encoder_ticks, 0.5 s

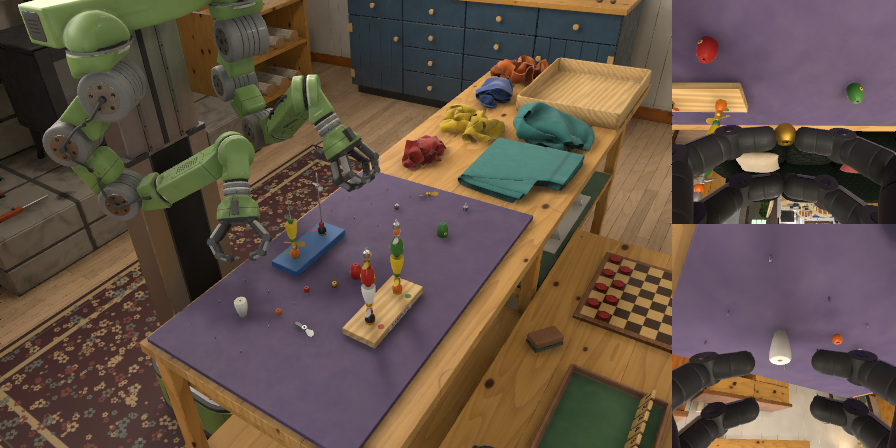R joints -33 -49 62 104 11 -137 29, 377 -194 902, 39 -49 -78, 77 63 -1, 36, tips 19 -26 131, 18 26 131, -18 26 131, -18 -26 131. L joints -18 -33 74 91 27 -114 -40, 523 100 994, 63 -1 -77, 3 100 0, 10, tips 18 13 131, 18 -13 131, -18 -7 130, -18 7 130. Torso joints 667. Base. Camera 1180 -847 1679, -52 64 -57, 81 59 -7
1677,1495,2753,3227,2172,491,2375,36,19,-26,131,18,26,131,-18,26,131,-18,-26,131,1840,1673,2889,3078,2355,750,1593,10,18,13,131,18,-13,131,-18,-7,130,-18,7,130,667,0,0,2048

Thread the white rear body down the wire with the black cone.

1879,1657,2744,3025,2163,497,2457,36,19,-26,131,18,26,131,-18,26,131,-18,-26,131,1674,1500,3007,3224,2378,563,1775,0,19,12,130,18,-10,130,-18,-7,130,-18,7,130,663,0,0,2048
